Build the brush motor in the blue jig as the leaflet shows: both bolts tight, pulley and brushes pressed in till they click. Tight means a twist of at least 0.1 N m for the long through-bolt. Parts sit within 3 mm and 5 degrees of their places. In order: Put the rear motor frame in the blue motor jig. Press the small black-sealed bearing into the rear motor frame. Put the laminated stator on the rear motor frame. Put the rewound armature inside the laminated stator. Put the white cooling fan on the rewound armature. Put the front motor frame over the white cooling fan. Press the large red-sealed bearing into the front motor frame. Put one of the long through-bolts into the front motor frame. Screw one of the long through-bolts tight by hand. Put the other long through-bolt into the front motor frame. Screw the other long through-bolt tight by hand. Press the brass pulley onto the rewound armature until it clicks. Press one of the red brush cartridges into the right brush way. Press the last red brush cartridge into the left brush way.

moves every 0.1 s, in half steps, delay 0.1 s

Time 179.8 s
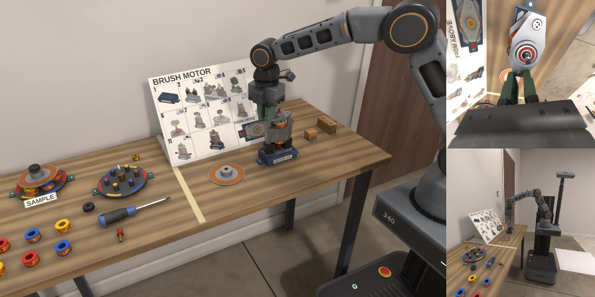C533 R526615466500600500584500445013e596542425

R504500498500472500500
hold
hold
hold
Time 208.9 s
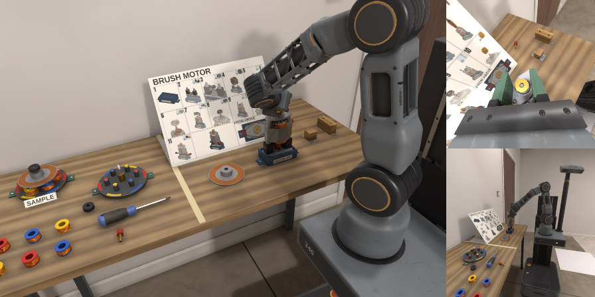C533 R537607475537557573589500455033e567530389

R455484458492494501500
R434506449486490502500
R416524444479486502500
R403536438475482502500
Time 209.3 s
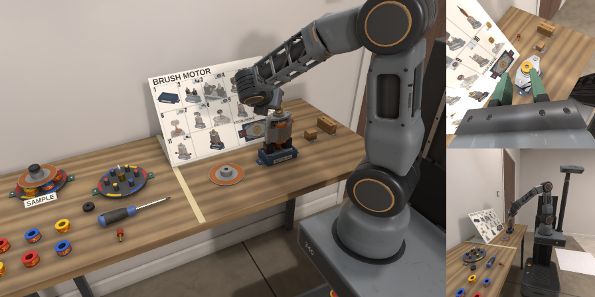C533 R528604466533562571591498459033e568529386

R397540434473482502500
R396542432473482502500
R396542432473482502500
R399540433473480502500
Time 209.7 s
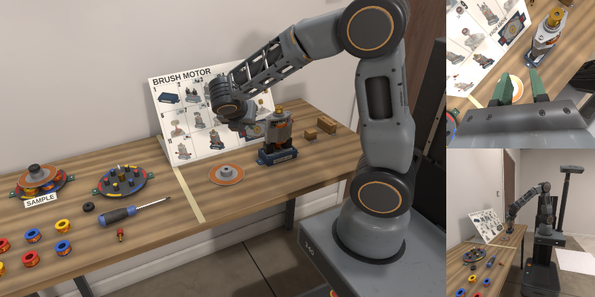C533 R507612452524575562596493472033e559531388

R398540431473480502500
R396540432474482504500
R396540432474482504500
R398540431473482502500
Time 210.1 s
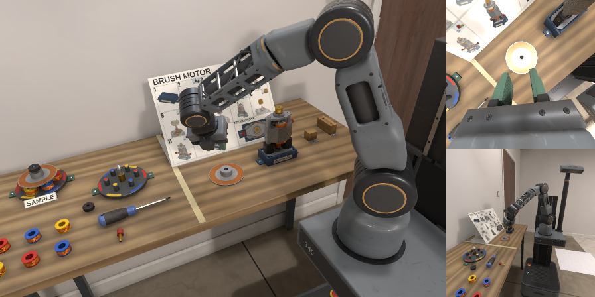C533 R485620438515586550599490487033e547535389

R398540431473482502500
R396540432473480502500
R396540432474480504500
R398540431474482504500
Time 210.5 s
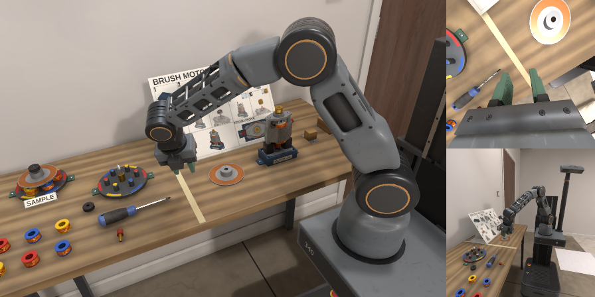C533 R464628423508594534600491502033e533543389

R398540430474482504500
R398540431473482502500
R399538433473482502500
R408536438476484504500
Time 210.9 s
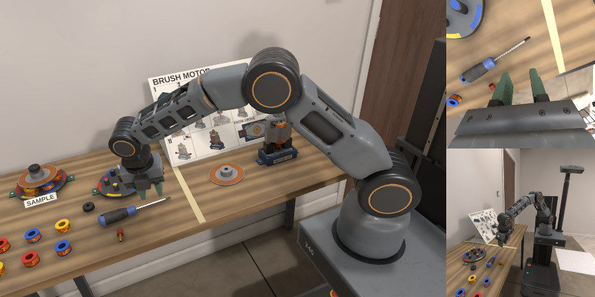C533 R443636408503599517598494517033e518555388

R422530448480486504500
R443522461486490502500
R462516475490492502500
R481508491
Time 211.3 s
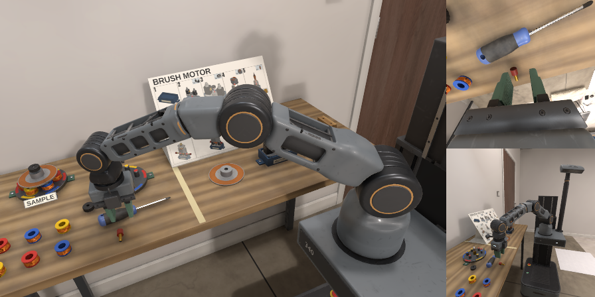C533 R426642396501600502596498528033e507571386

hold
hold
R500502500
hold
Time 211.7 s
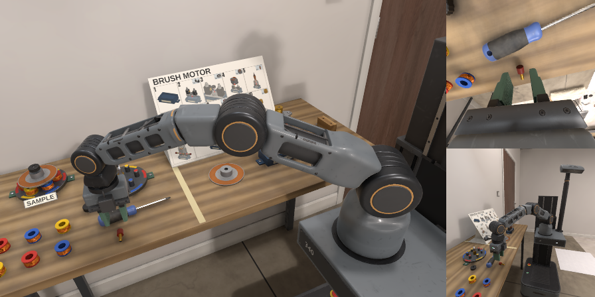C533 R424643395500600500595500530033e506574386

R500500500
R499506503
R498516505
R496530506
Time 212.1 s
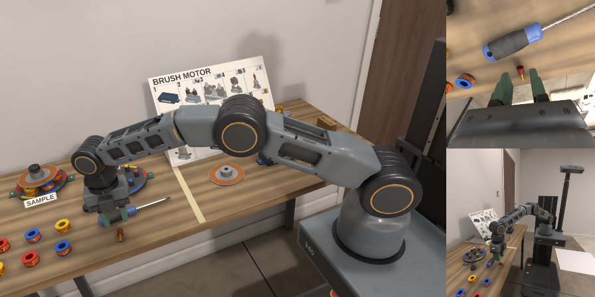C533 R424644395500600500595500530033e505575386

R495540504498500501500
R497542503
R499532503
R500524500
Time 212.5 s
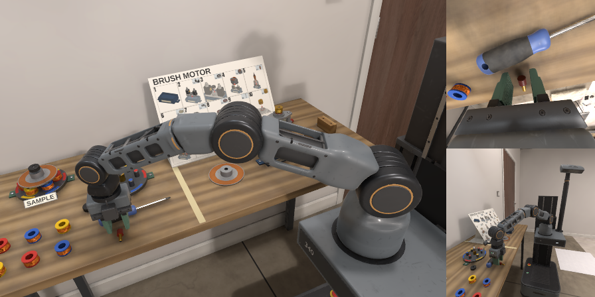C533 R423651396500600499595500530033e504579387

R500516500
R500512500
hold
hold
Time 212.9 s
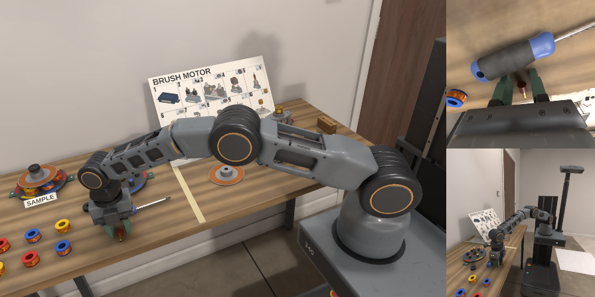C533 R423655396500600499595500530033e503581387

R500498500500500500467
hold
hold
hold
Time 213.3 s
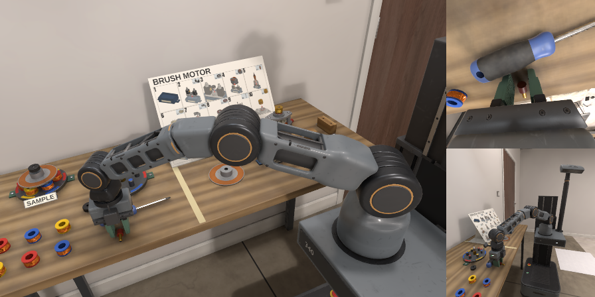C533 R423655396500600499595500530023e503581387

hold
hold
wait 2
R499490498
R501476497
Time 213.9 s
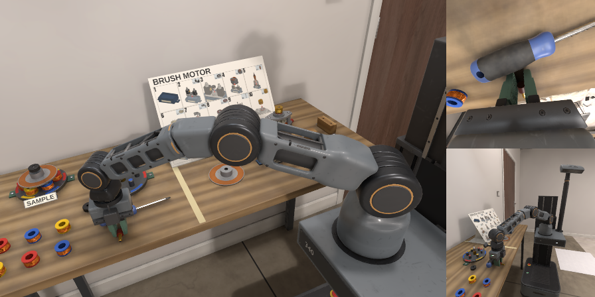C533 R423655396500600499595500530015e503581387

R506462489
R511454478
R514452466
R515454463
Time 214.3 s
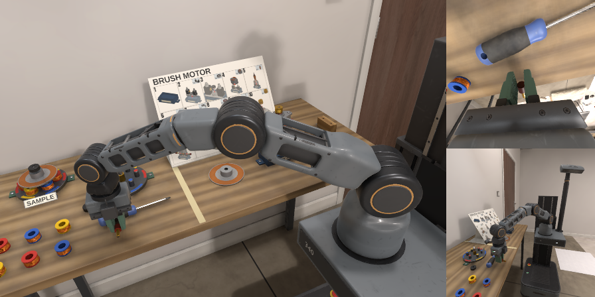C533 R424646393500600499595501530015e505576386

R513464469
R509476479
R504490490
hold
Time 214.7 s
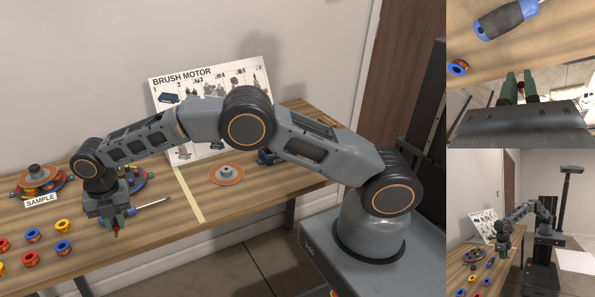C533 R427640387500600499595500530015e508569383

hold
hold
R499500498 B498500500
B491500500
B480500502
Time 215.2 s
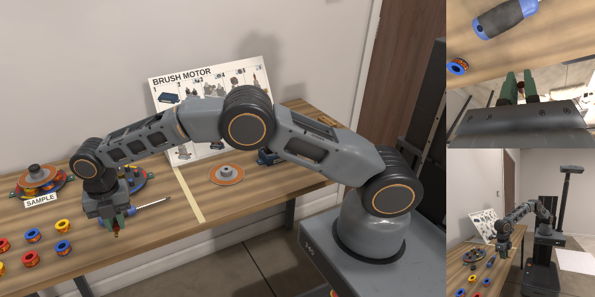C533 R427640387500600499595500530015e508569383

B469500503
B459500505
B451500506
B444499507
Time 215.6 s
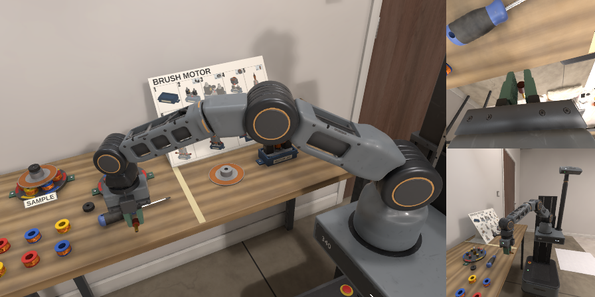C533 R440640391500600499595500531015e520569387

B439499507
B434499507
B431500505
B430500506
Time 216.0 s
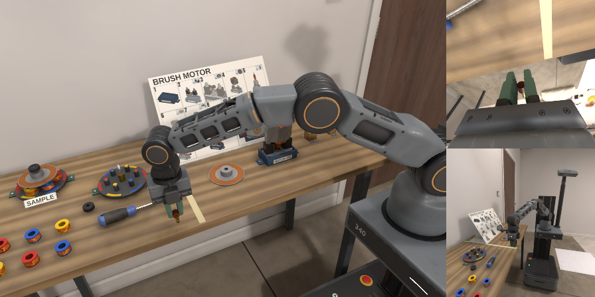C533 R465640398500600499594500533015e543569395

B432500507
B435499508
B440499507
B446500505
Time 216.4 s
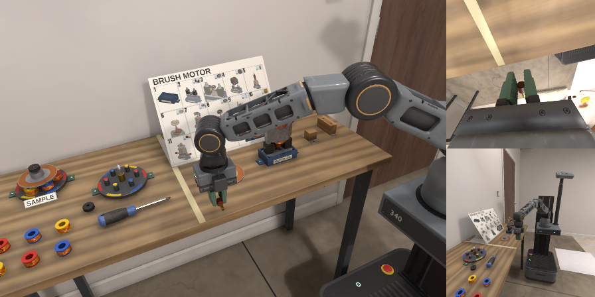C533 R491640406500600499594500535015e570569405

B453500503
B462500504
B471500504
B482500502
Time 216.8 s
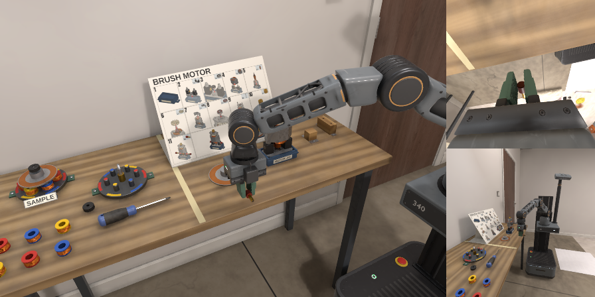C533 R508640412500600499593501536015e589569412

hold
hold
hold
hold
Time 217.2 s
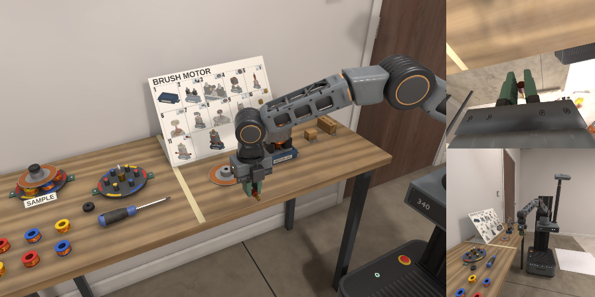C533 R511640413500600499593500536015e593569414

hold
hold
R504498505506494498500
R510496513513486495500
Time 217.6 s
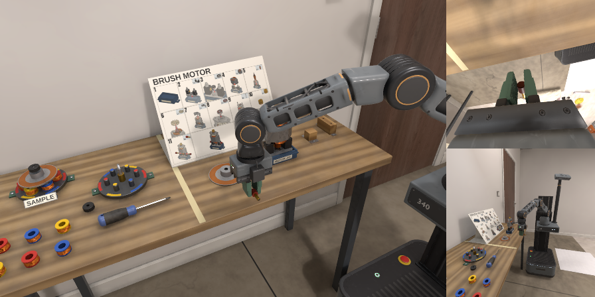C533 R511640413500600500593500536015e593569414

R517494521520476492500
R522494528528468489500
R524492531531462487500
R524490533533460484500
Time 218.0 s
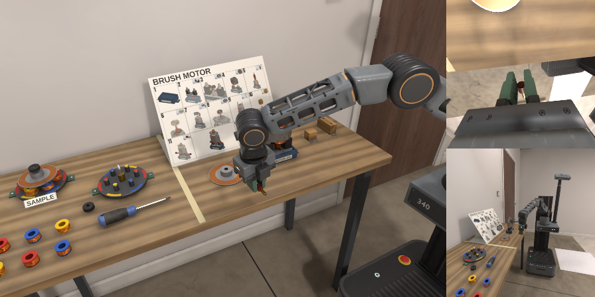C533 R515639418505598517584487553015e593567413

R526490532533460486500
R524490533535460486500
R524490533535460486500
R522488532535460486500
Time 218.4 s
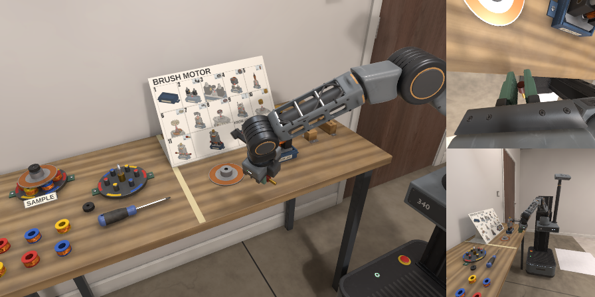C533 R520637425506590543563463568015e596564410

R522488532533460486500
R522488532533460486500
R522488532533460486500
R521486530533460486500
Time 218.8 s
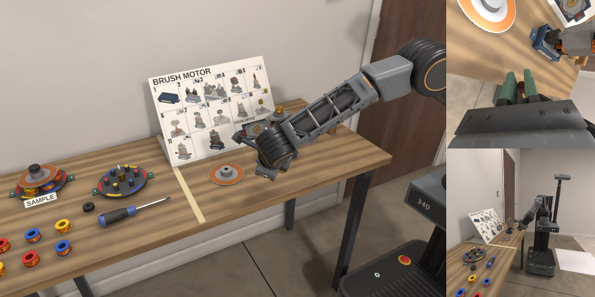C533 R525634432498576565537440571015e600559408

R521486530535460486500
R521488530535462486500
R520488528533460486500
R520488528533460486500
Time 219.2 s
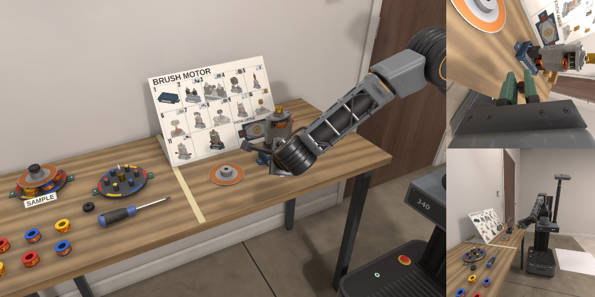C533 R529632439484558580511421560015e604554407

R518488527531462487500
R516488524530466488500
R512490519524474490500
R509494511517482493500
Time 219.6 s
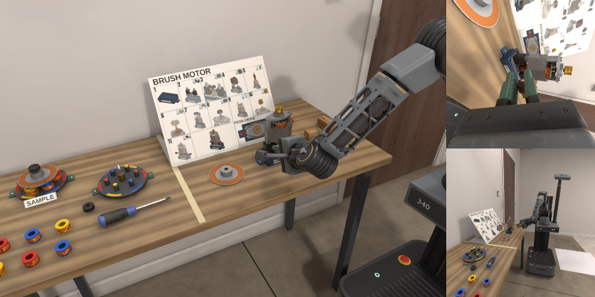C533 R533629444466542584489409540015e608549408

hold
R501500502502498499500
hold
hold
R490504506
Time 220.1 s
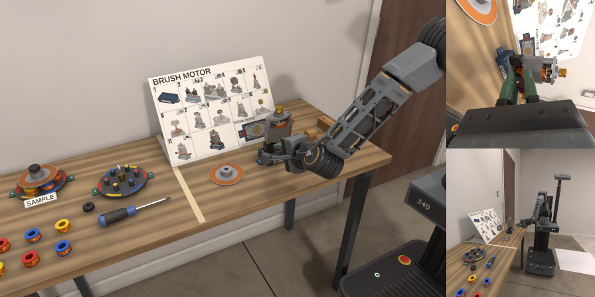C533 R534629445462538585485407535015e609548409

R477512514
R462520522
R449524528
R441528531
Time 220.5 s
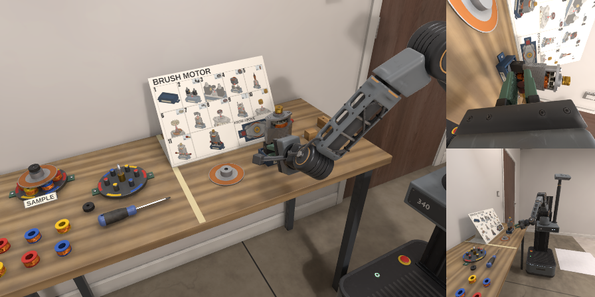C533 R528632448463538585485408535015e606551410

R442528532
R450528536
R459528536
R469528541
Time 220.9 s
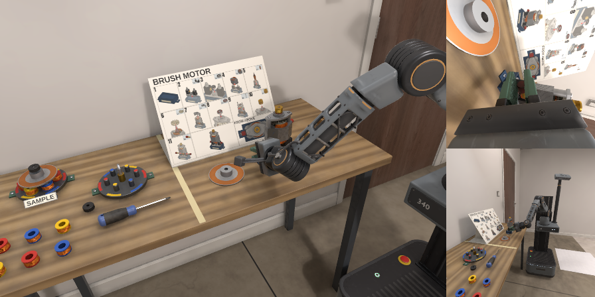C533 R516638456463538585485407535015e598561414

R479524539
R493516531
R503508518
R506504508
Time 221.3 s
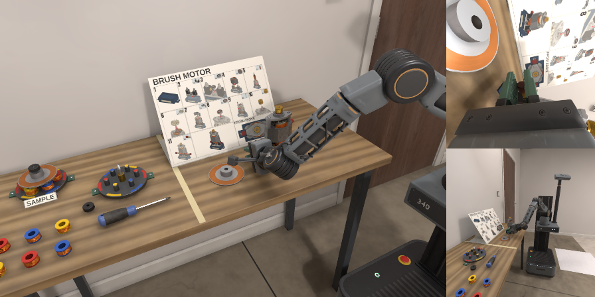C533 R513642463463538585485407535015e594567418

hold
hold
hold
R506498500
R510498503
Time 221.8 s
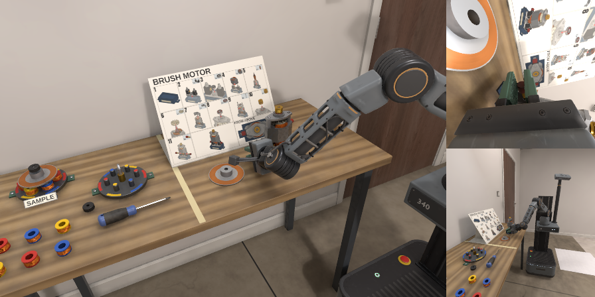C533 R513642464463538585485407535015e594567418

R510498504
R510500504
hold
R504500500
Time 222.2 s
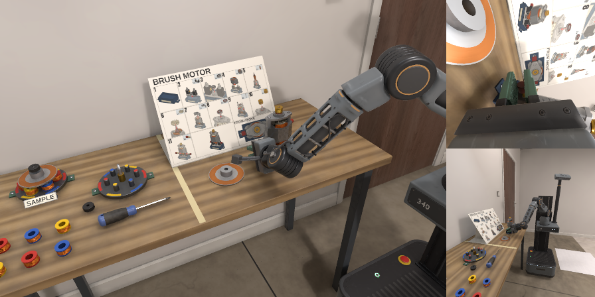C533 R516642464462538585485407535015e595565419

hold
hold
R508500503
R514500507
R518500508
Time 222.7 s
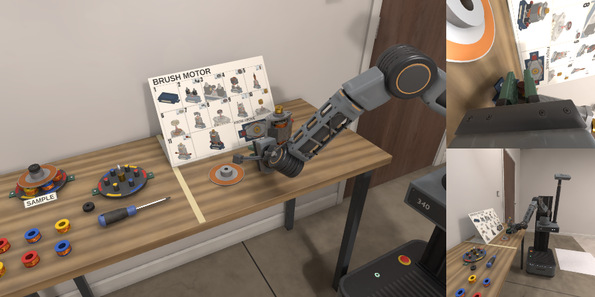C533 R517642465462538585485407535015e595565419

R516500508
R516500507
R516500508
R518500508
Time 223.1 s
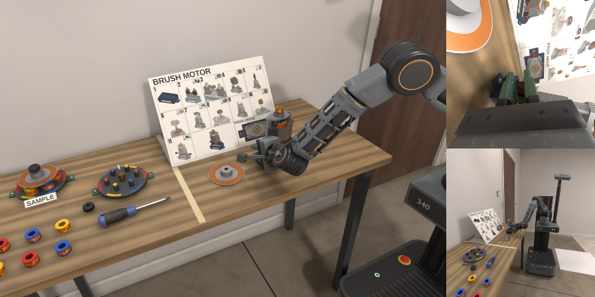C533 R519642466462538584485407535015e596563419

R516500508
R514500507
hold
hold
R509500505
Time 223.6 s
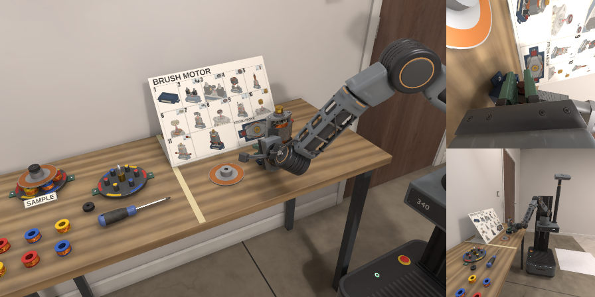C533 R520642466461538584485407535015e597562420

R506500504
R501500502
R498500501
hold
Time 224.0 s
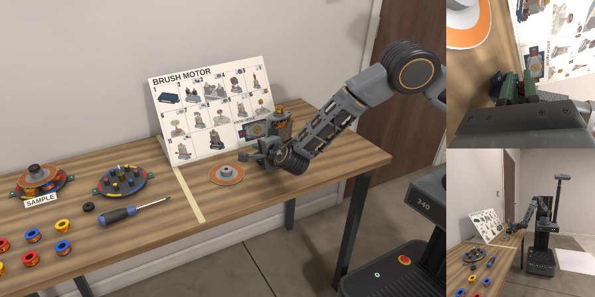C533 R520642466462538585485407535015e597562420

hold
R498500501500500500510
R497500499500500500505
hold
hold
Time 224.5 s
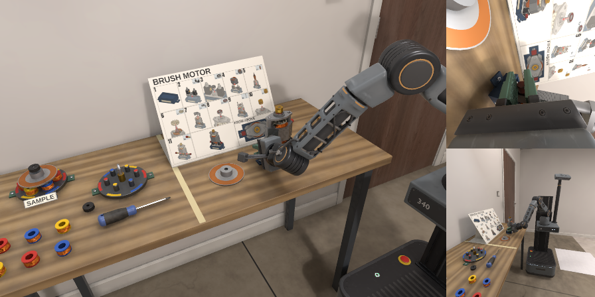C533 R520642466463538585485407535020e597563420

R500500500
hold
hold
hold
R501500502
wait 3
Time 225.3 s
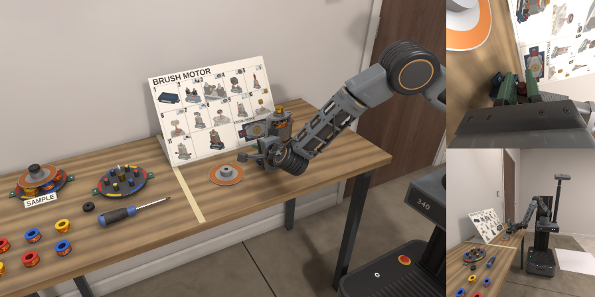C533 R519642466463538585485407535020e596563420

R488496492
R479490485500500500514
R476476478499502503500
R478456477497506510500
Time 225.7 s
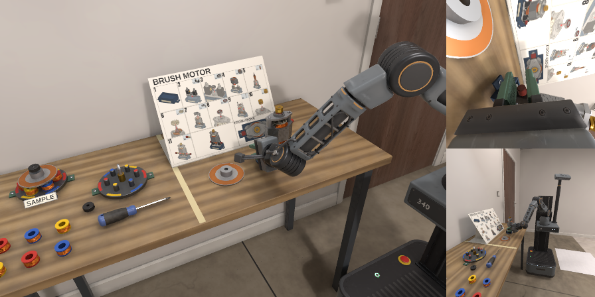C533 R517641464463538585485407535020e596563419

R478432488493512520500
R477414501488518529500
R473394509484522539500
R470384510481524544500
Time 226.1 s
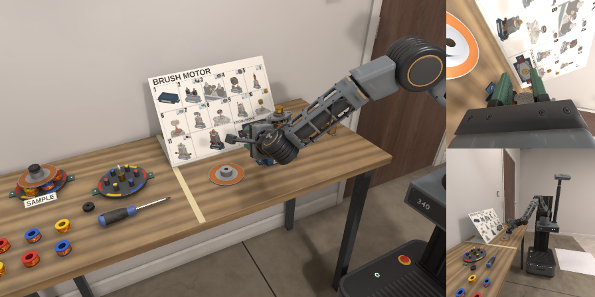C533 R512625462465538586504409542034e598560417

R468378511479524548500
R468382511479524548500
R472386511478522546500
R476398514479520543500
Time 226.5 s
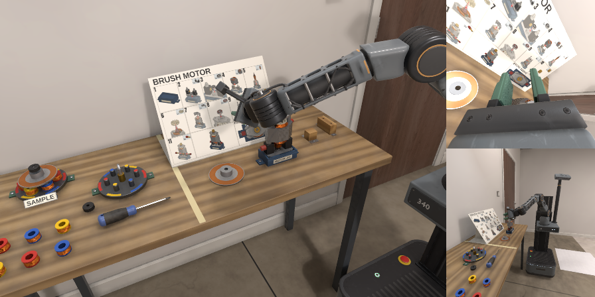C533 R505600464467540586542425551034e602555418

R484410524482518540500
R493424531483516533500
R505438543485518528500
R516450554486520523500
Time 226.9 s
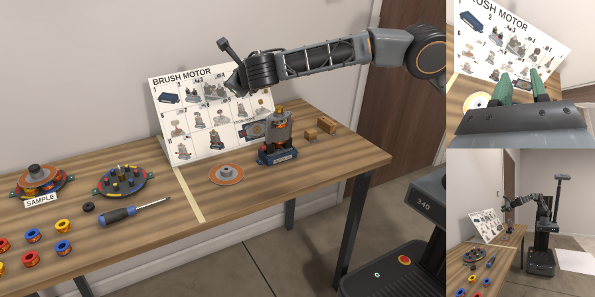C533 R503581470467543584566447553034e603554420

R527466567483522522500
R539478579481526521500
R553490593477530518500
R560500603475534519500
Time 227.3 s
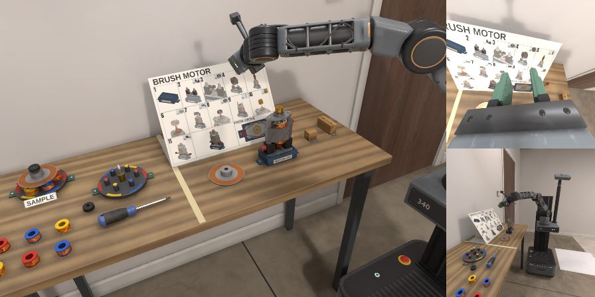C533 R510575485474550583582466546034e605554425

R564502608474536521500
R565504610475536523500
R566504609476536525500
R566504607478534526500
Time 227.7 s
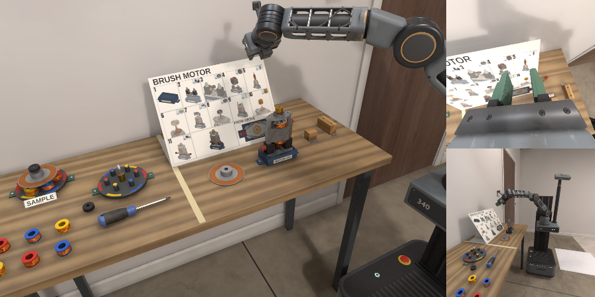C533 R523575508486562577595488527034e607554436

R564502608481534527500
R560504605482534529500
R556510594483530527500
R551516583486526523500
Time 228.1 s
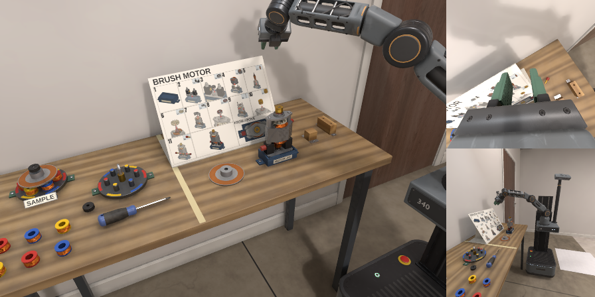C533 R536576531491571570599510503034e609559448

R546526565485522517500
R542540550484520513500
R537556532482516508500
R535572518477514503500
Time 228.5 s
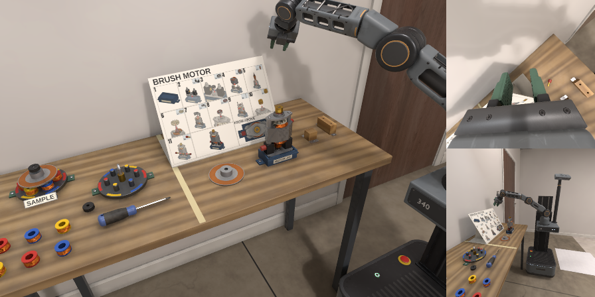C533 R546583544492578562596522485034e611565458

R530592499470514501500
R528608484464514502500
R525618472460516501500
R524622469457518500500
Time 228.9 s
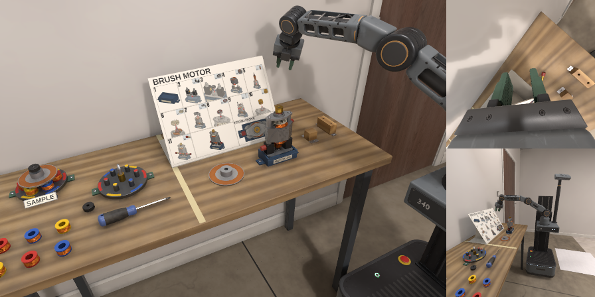C533 R552604543496590543594518471034e613567462

R522624465457518500500
R523620467460518501500
R521608467463518500500
R517592473470516500500
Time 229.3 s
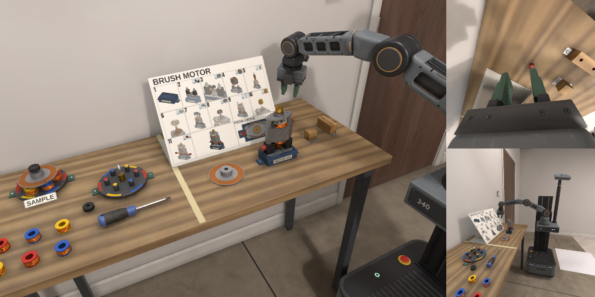C533 R557630536500599514589507455034e614572466

R512564482478512500500
R508540488487508501500
R502520495494504500500
R501506497498502501500
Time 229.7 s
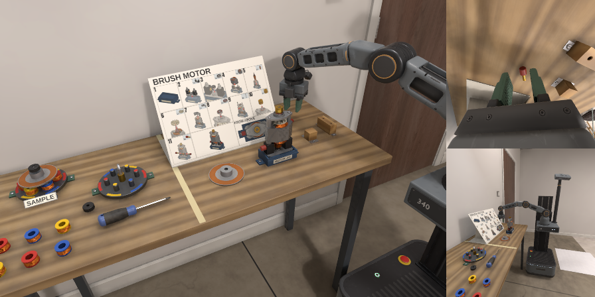C533 R559642533500600500585500447034e613578470

R500500500
hold
R500502500
R501512497
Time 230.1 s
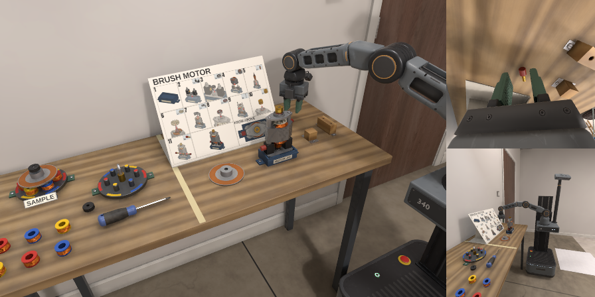C533 R559643533500600500585500447034e613578470

R501522497500502500500
R501534497
R501540497500502500500
R501538497
